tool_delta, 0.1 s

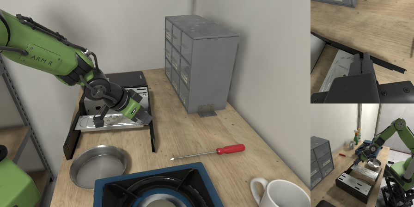R -38 397 539, 52 76 39, 59 0 -80, 7. Camera 1335, -1 54 84, 100 2 0

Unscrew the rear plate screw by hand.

R500501500500500500493
